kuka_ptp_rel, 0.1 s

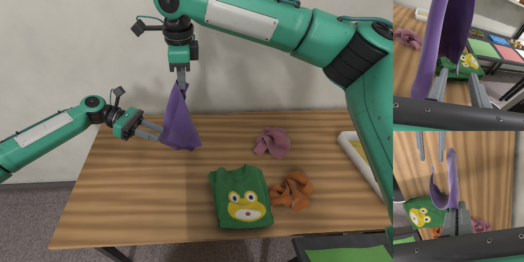R joints 101 14 -82 86 96 -101 -17, 596 13 1149, 8 -1 -100, 100 0 8, 2. L joints 59 46 -66 94 141 -65 -72, 552 99 998, -28 -92 -28, -96 24 16, 35. Torso joints 641. Base. Head -3 46. Camera 137 -3 1433, 69 -4 -72, -5 -100 0

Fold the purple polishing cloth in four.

R: GRIP(1.3)
L: PTP_REL {A1 -0.33, A2 -0.54, A3 -0.09, A4 0.40, A5 -0.50, A6 1.01, A7 0.22}
